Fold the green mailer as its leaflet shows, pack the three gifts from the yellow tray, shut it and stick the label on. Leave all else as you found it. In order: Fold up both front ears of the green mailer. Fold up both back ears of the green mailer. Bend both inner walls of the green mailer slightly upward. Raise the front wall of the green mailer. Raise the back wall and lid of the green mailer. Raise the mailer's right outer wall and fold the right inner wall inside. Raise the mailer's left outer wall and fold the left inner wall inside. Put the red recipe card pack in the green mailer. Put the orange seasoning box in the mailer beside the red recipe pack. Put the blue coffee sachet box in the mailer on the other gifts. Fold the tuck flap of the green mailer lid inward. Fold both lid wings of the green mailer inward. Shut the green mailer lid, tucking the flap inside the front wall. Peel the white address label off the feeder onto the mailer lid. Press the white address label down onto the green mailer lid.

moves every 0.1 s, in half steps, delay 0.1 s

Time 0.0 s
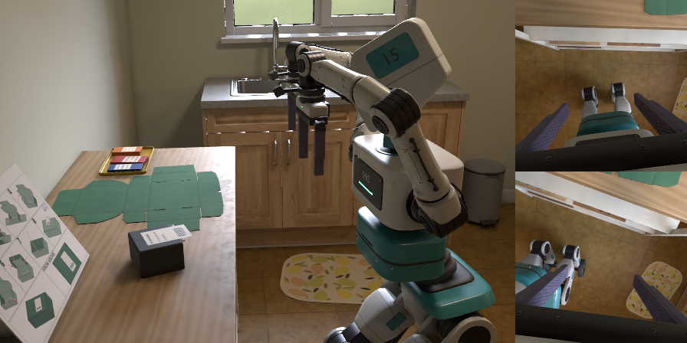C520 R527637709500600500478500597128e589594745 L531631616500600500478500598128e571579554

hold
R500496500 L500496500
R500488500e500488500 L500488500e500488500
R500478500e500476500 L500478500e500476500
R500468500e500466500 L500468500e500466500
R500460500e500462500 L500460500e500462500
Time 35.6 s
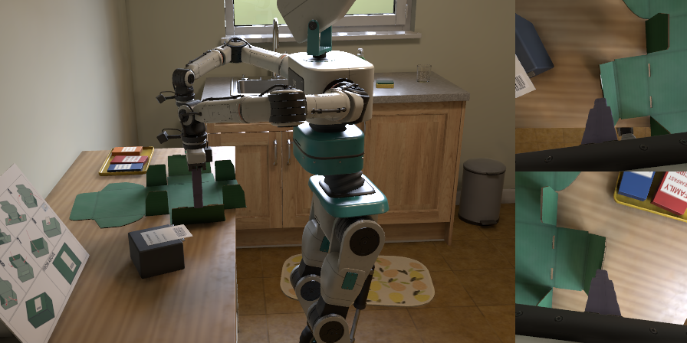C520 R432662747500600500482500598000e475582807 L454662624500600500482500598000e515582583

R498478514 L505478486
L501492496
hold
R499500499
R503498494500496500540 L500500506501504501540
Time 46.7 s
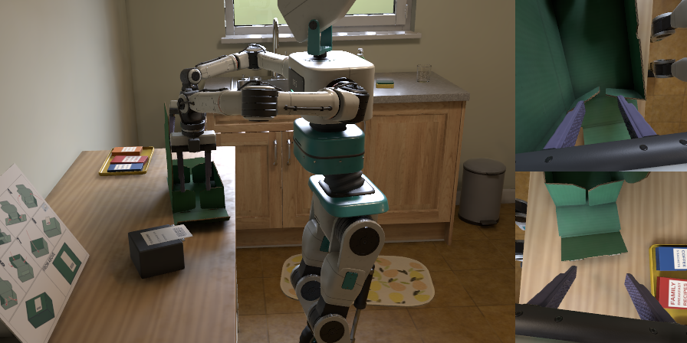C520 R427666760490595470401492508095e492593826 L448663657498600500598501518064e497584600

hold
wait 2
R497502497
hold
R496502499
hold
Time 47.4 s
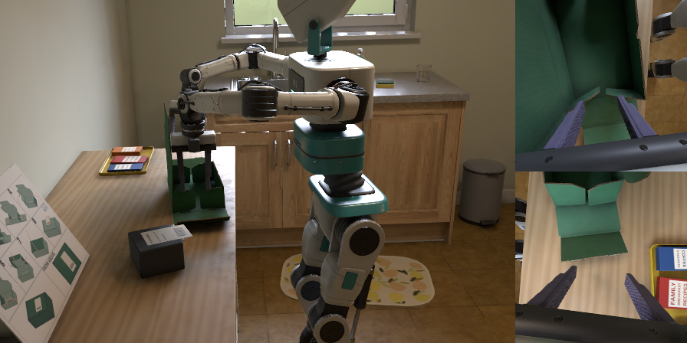C520 R427666760490595470401492508095e491593826 L448663657498600500598501518064e497584600

hold
R497528494500498500500
R494552489500496500500
R495554482500496500500
R499542475
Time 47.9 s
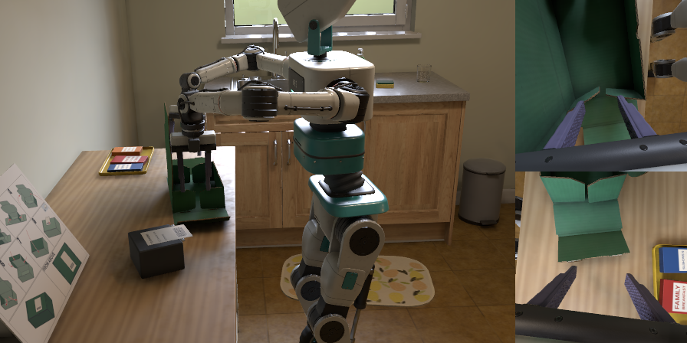C520 R426672758491595470400492506095e489595824 L448663657498600500598501518064e497584600

R503516473
R505492474
R503476470
R504474471499500499500
R506472473497508494500
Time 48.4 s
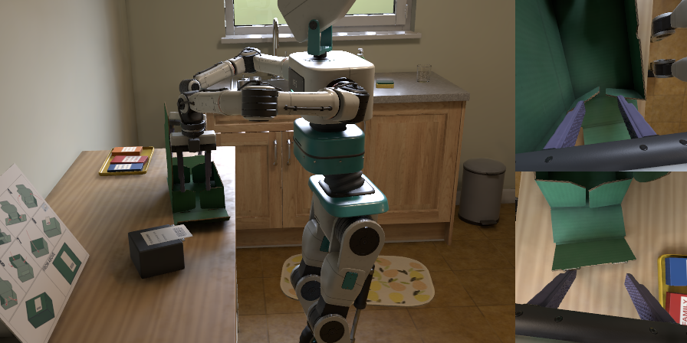C520 R427673751491595470400492505095e486594822 L448663657498600500598501518064e497584600

R507468469495518493500
R510462463494522492500
R512460457495526490500e490476488
R513460450493530490500
R516462444491530492500
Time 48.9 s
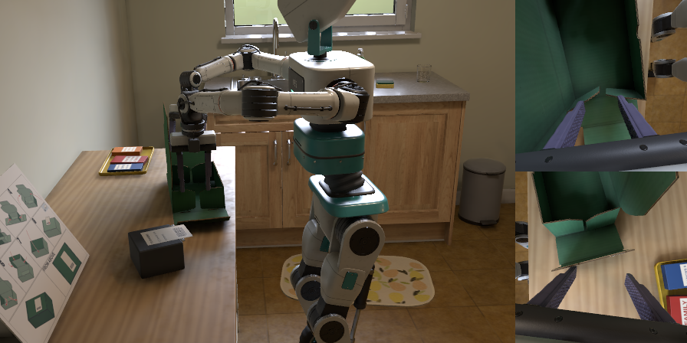C520 R430663742492594467403500524095e484590820 L448663657498600500598502518065e498584600

R517472443491532492500
R520482437491532492500
R522486425491530492500
R525492414491528492500
R523506418490522493500
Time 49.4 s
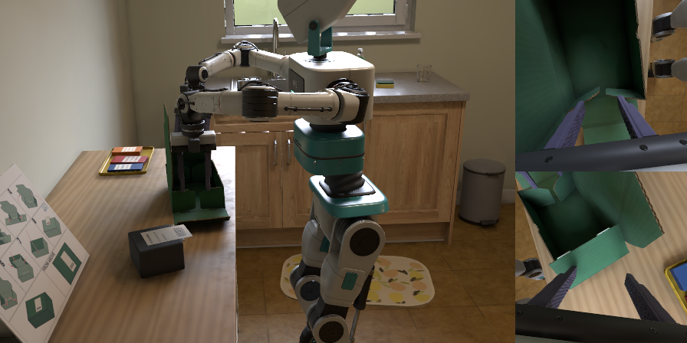C520 R436656724488592462414510550095e479587814 L448663656498600500598502518064e497584600

R518522433491514495500e475500469
R508534459496500496500e481506477
R499540480500488500500e487514485
R495538490503484506500e490516488
R494532492506484508500e489504485
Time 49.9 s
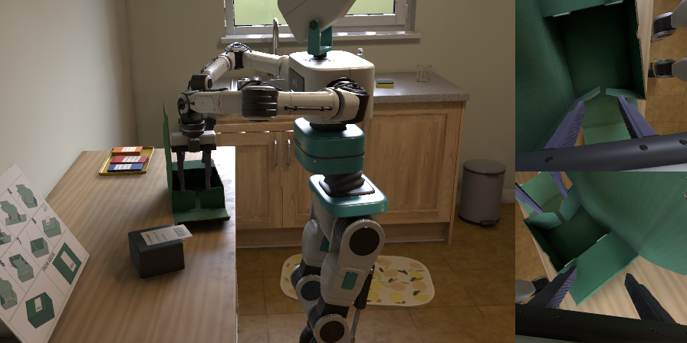C520 R439662711489591459415514552095e473590807 L448663656498600500598502518065e497584600

R493530496516486509500e482494470
R489526503529486513500
R489516509545484522500
R488504513557486533500
R489490512563494541500
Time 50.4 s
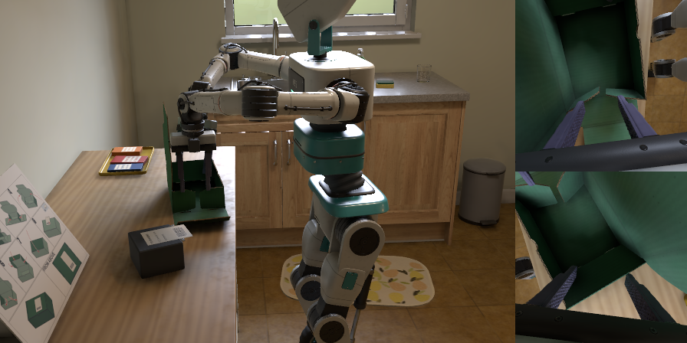C520 R438668711481596482409489539095e466583791 L448663656498600500598502518065e497584600

R492484506561502545500e477446354
R490484496548492536500
R488492492535480521500
R486506495520476505500
R486518498511480494500
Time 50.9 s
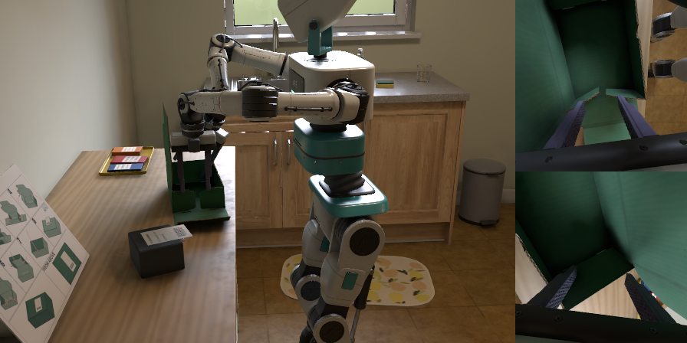C520 R436664710451585519416448516095e463575765 L448663656498600500598502518065e497584600

R487518505505488491500
hold
hold
hold
R495506509503498500500
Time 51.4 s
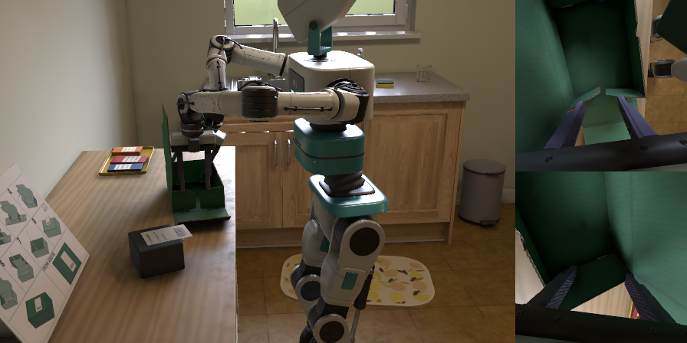C520 R434666710453587517413451508095e463576766 L448663656498600501598502518065e497584600

R491508510501494499500
R491514513503488497500
R494522516503482497500
R498526514501478496500
R496526516503478494500
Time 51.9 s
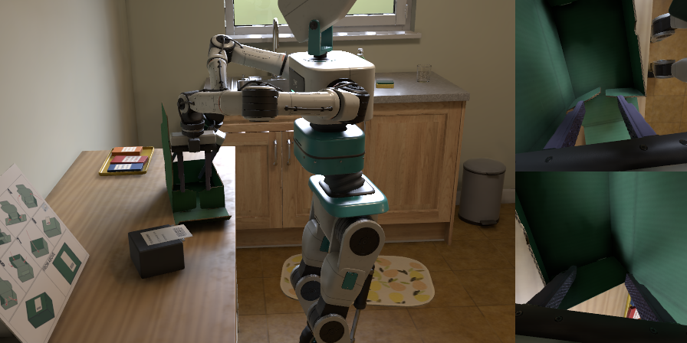C520 R433666710451586511413450499096e463576770 L448663657498600501598502518064e497584600

R496528516505480494500
R496532516504482493500
R498532514504486490500
R496536513504490487500
R498538511504496484500
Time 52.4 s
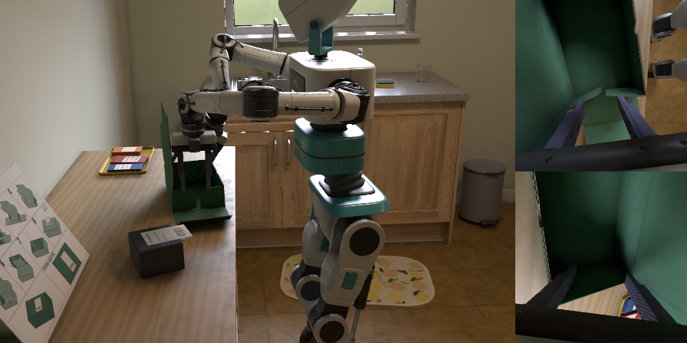C520 R433667711448585505415449486096e463576775 L448663657498600501598502518064e497584600

R498542511505498483500
R498544511503500481500
R498546511
R498548511502500480500
hold
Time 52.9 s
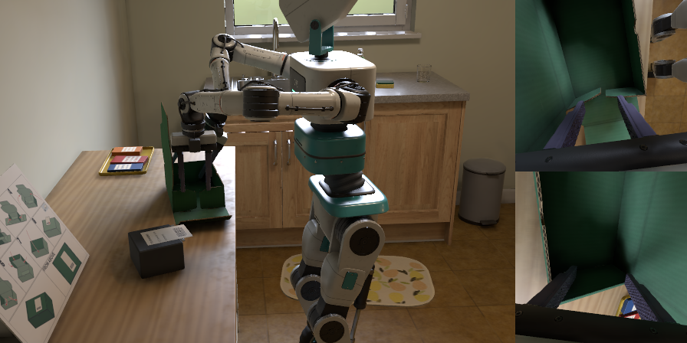C520 R433667711448585506415449485096e463576774 L448663656498600501598502519064e497584600

R498550511
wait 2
R493536513501498484500e500506508
R489524515500496492500e502502515
R489518515500498494500 L499520499498500496500
R492514514501500496500 L500520497
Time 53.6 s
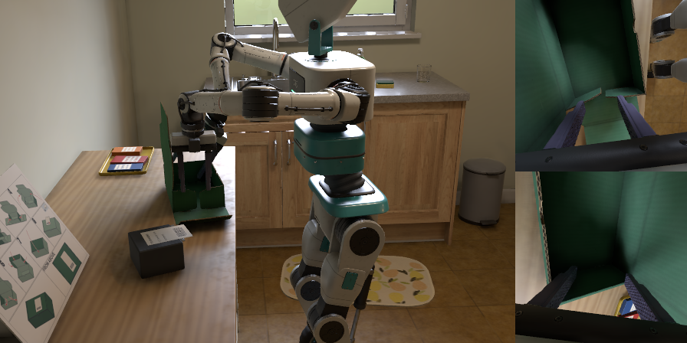C520 R432667712446584504417447484095e464576775 L448663657499600501598501518064e497584600

R496512513501500496500
R496514513503500494500
R496522513504500487500
R498532514505500483500
R499540513505502480500
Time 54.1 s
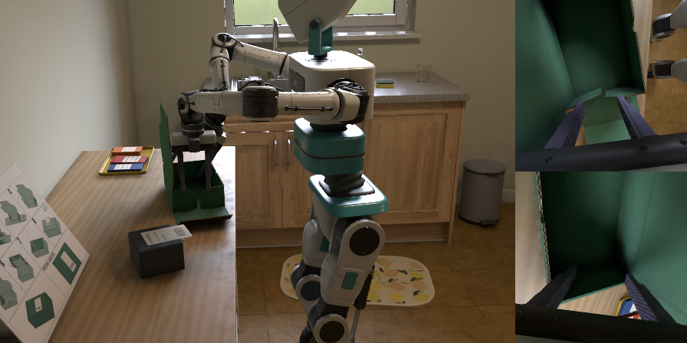C520 R432667712448585503415449483096e464576776 L448663657498600501598502518064e497584600

R499546513505502480500
R499550513505502480500
R499554513505502477500
hold
hold
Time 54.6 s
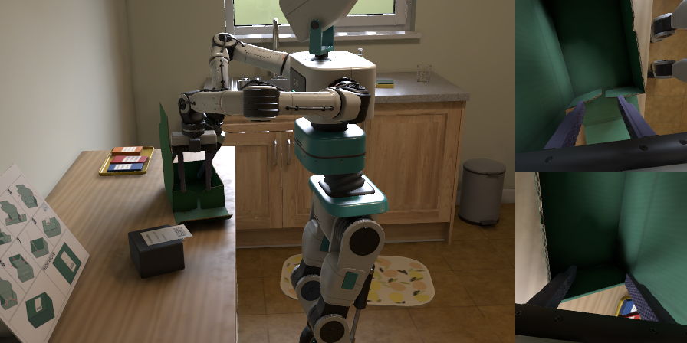C520 R432668712450586505414451483096e463576775 L448663656498600501598502519064e497584600

hold
R495532512501506484500 L499496499
R492516509497508489500 L501476496500498497531
R497504503481506488500 L507466474506490503500
R507496498465504487500 L522468450513480507500
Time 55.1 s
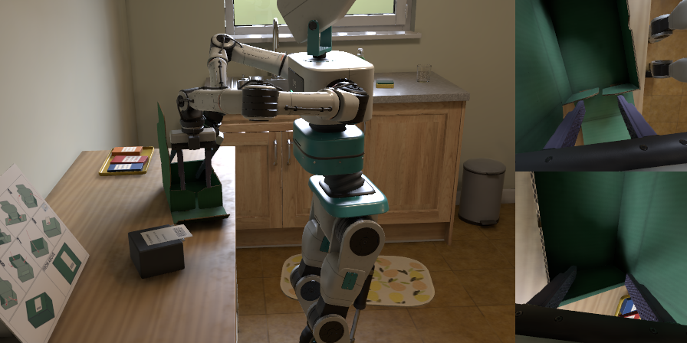C520 R430668712450586502414450488096e464576779 L449659654498600502598501522075e500582597

R508496497460498488500e521516593 L534472428519472512500
R504502496461494489500e525520588 L537480415522470515500
R503512497476494491500 L531502409519476512500
R503522500 L523526407513484509500
R503524500 L517542404512488508500e590530458
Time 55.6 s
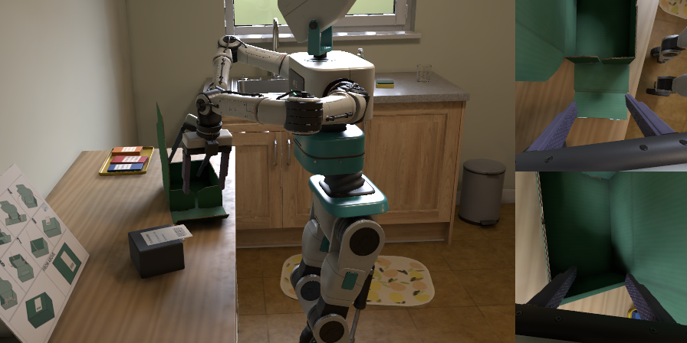C520 R431667712454586478412452498096e469580796 L458657631484597517590507544095e528588575

R501524501 L516546409510488507500
L512540424509490505500
L507530442506492505500
L503518467
hold
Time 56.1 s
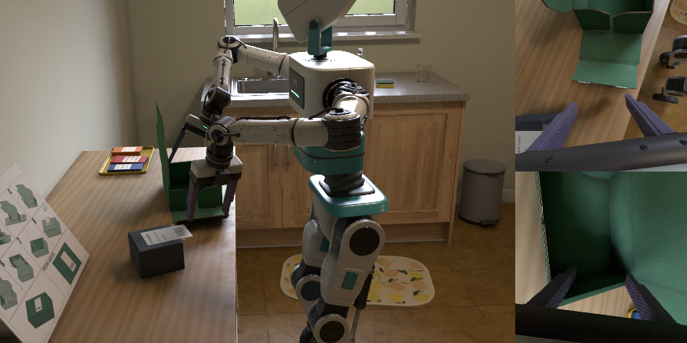C520 R431667712453585478413451498096e468581796 L461665613477595523585508551095e545593569

hold
hold
hold
hold
L494504500
hold
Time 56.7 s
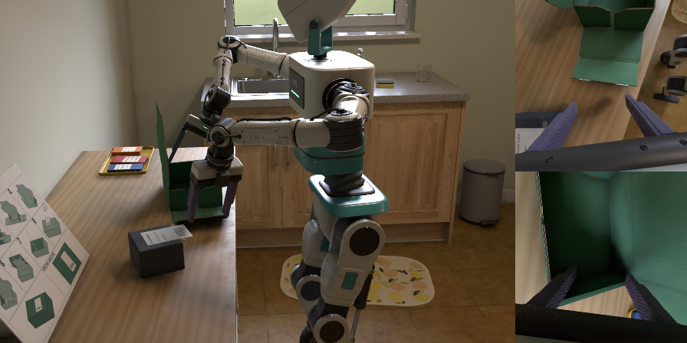C520 R431667712453585478413451498096e468581795 L461665613477595523585508551095e545593569

hold
hold
L489524506
L479544514501502499500
L478546521501504499500
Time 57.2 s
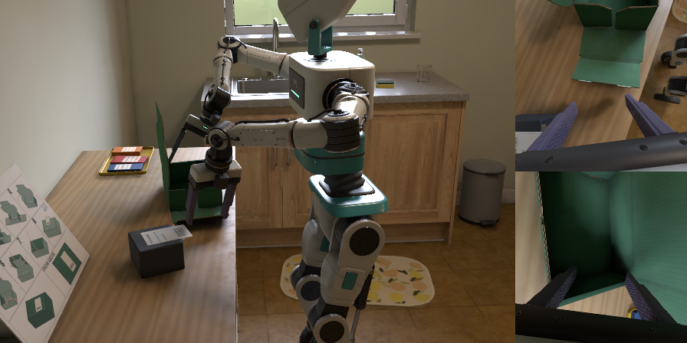C520 R431667712453585478413451498096e468581795 L459670615478595523586507551095e541594570

L481536526
L487514529
L490492526
L490478529
L490476529e483482506
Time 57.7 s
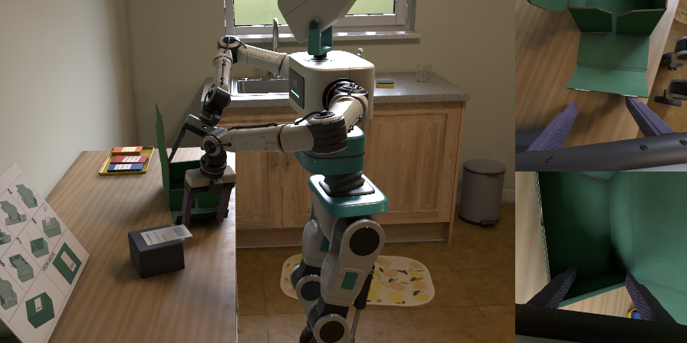C520 R431667712453585478413451498096e468581795 L456672622479595524586507550095e535595571

L493478526503492497500e487482505
L494480524507482495500e492490503
L492472533510476495500e492494503
L488462543510474495500
L488460551510472495500
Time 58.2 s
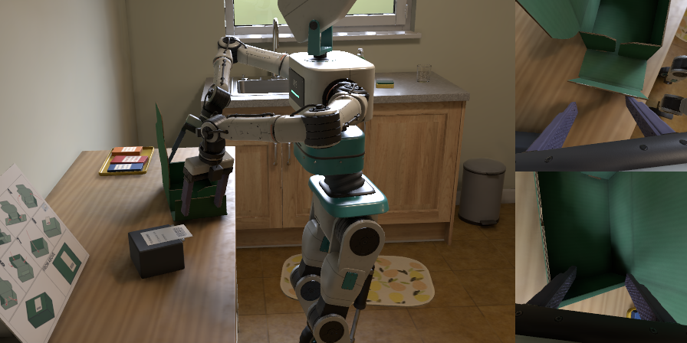C520 R431667712452585478413451498096e468581795 L455664630478594526578501563095e532591573

L488464554511470497500
L488474560511468497500
L487482564511468497500
L484486577511470497500e460482520
L483492587513472498500
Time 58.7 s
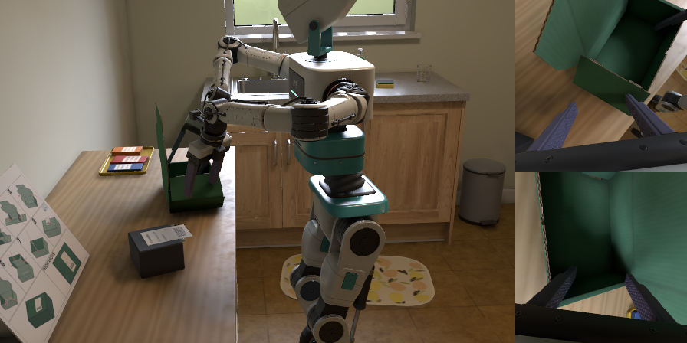C520 R431667711453585478413451498096e468581795 L452656648473592528556492582095e523587577

L481506583513478498500
L483522569510486498500
L488534540506500500500
L489540515501512501500
L490538505494516503500
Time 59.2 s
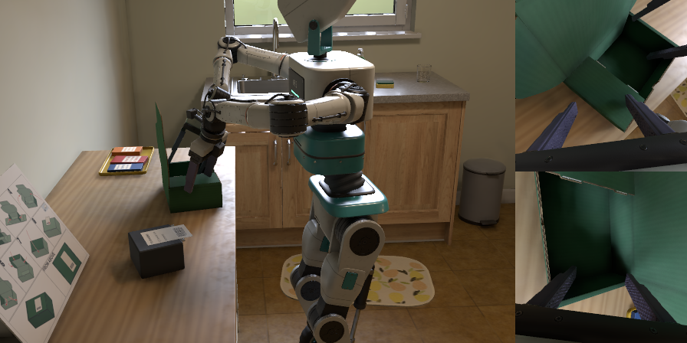C520 R431667712452585478413451498096e468581795 L449661663471590532551486585095e514589583

L490532505489516503500
L492530500480514501500e471492522
L493526493469514499500e458482537
L492516488452516499500e442464561
L492504485436514501500e429448589
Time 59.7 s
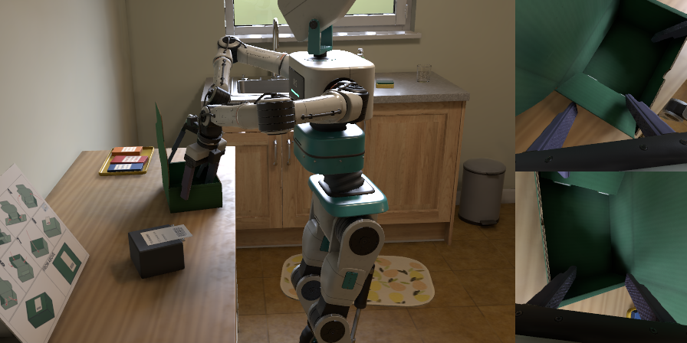C520 R431667711452585478413451498096e468580795 L447668662474596513563506578095e504586592

L497492486425506505500
L497484492424498512500
L493486499440508510500
L487494502460522502500
L484508499481524494500
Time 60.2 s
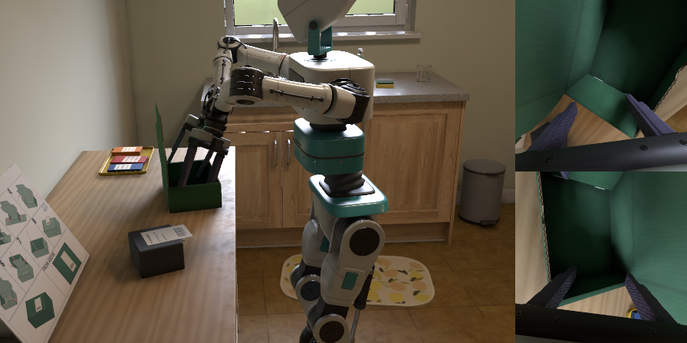C520 R431667711453585478413451498096e468581795 L446664662466586462567551555095e488576621

L484518494494520489500
L491516492497512492500
L495510493
hold
hold
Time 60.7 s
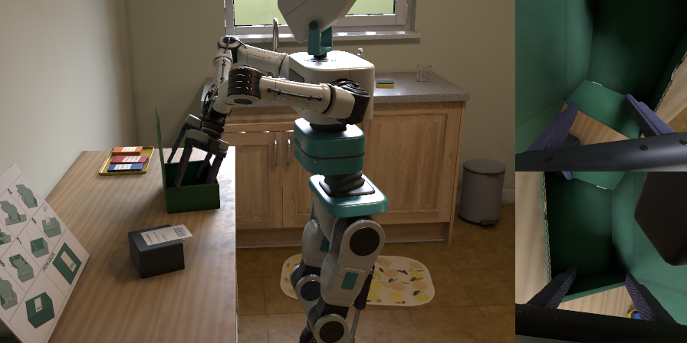C520 R431667711453585478413451498096e468581795 L444666662466586462573549547095e488577622

L493506490500506497500
L488508486500510497500
L492514485501514496500
L498522487501518496500
L502526486501522496500e509502476
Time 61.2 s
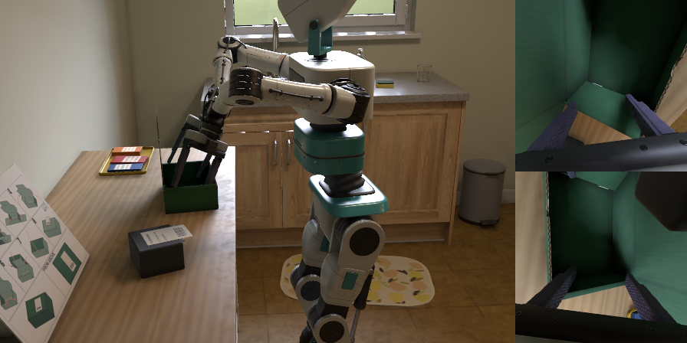C520 R431667711453585477413451498096e468581795 L442666661463586466577549540095e489577619

L502528486500522494500
L504530484501520493500
L504532484500518492500
L505536486501514490500
L505538486502510489500
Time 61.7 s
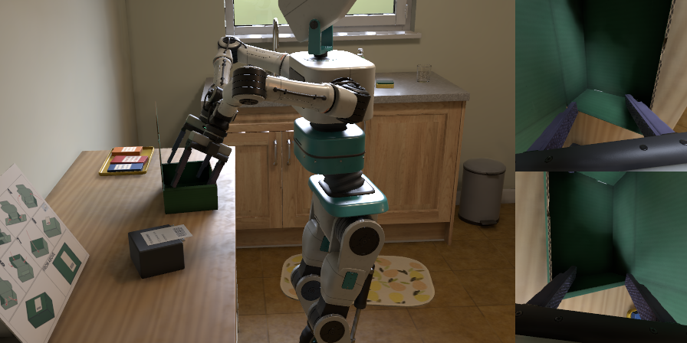C520 R431667711453585477413451498096e468581795 L442667660456585472582551527094e491576614

L504542487502508486500
L504544487504504484500
L504546487505502483500
L504548487
L504550487505500483500
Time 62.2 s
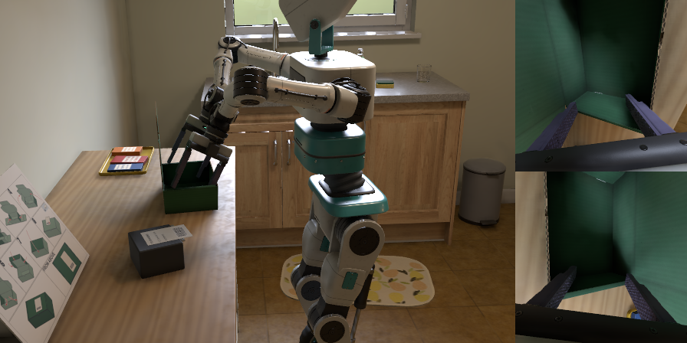C520 R431667711453585477413451498096e468581795 L442667660456586472583550524095e491576614

L504550487506500481500
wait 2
L496538483504504487500
L491526481503506494500
L492520479501506496500
L496514480501502496500
